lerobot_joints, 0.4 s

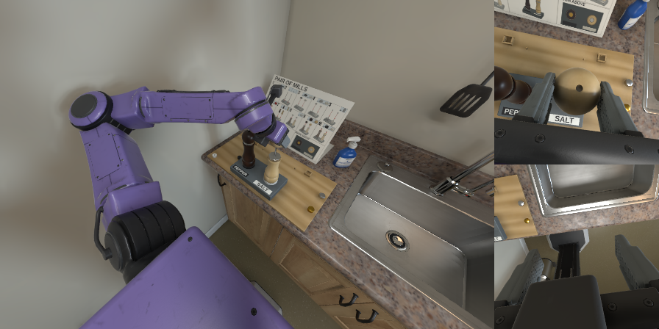R joints 142 0 18 25 59 -161 80, 552 -199 487, 0 0 -100, 0 -100 0, 94. L joints 148 72 53 134 56 85 36, 480 245 264, 64 -2 -77, -3 -100 0, 53. Torso joints 804. Base. Head 41 49. Camera 109 52 603, 50 43 -75, 66 -75 0
{"right_j1.pos": 142.0, "right_j2.pos": -0.2, "right_j3.pos": 17.8, "right_j4.pos": 25.5, "right_j5.pos": 59.1, "right_j6.pos": -160.6, "right_j7.pos": 79.8, "right_grip.pos": 100, "left_j1.pos": 148.4, "left_j2.pos": 72.2, "left_j3.pos": 53.4, "left_j4.pos": 134.2, "left_j5.pos": 56.5, "left_j6.pos": 85.0, "left_j7.pos": 35.8, "left_grip.pos": 56, "t1.pos": 803.5, "forward.pos": 0.0, "left.pos": 0.0, "turn_left.pos": 0.0, "pan.pos": 41.0, "tilt.pos": 48.7}

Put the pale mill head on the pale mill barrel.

{"right_j1.pos": 141.9, "right_j2.pos": -0.3, "right_j3.pos": 17.8, "right_j4.pos": 25.3, "right_j5.pos": 59.3, "right_j6.pos": -160.9, "right_j7.pos": 80.0, "right_grip.pos": 100, "left_j1.pos": 145.9, "left_j2.pos": 73.6, "left_j3.pos": 51.1, "left_j4.pos": 136.4, "left_j5.pos": 52.3, "left_j6.pos": 82.5, "left_j7.pos": 38.8, "left_grip.pos": 46, "t1.pos": 803.5, "forward.pos": 0.0, "left.pos": 0.0, "turn_left.pos": 0.0, "pan.pos": 41.0, "tilt.pos": 48.6}
